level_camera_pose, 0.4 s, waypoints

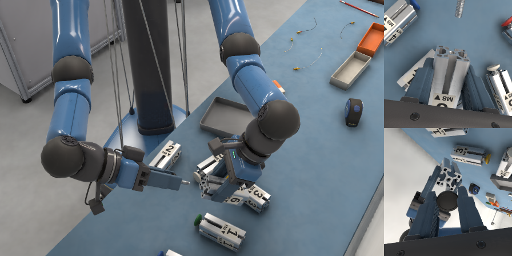R -45 687 499, 86 50 13, -42 52 74, 28. L 53 736 515, -48 88 -6, -13 0 99, 40. Camera 870, 0 73 69, 100 0 0
R489672375586550513458552574028 L513684379452588494487500599040

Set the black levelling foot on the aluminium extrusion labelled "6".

R495675376586550514457553574000 L513684379451587493485500599030
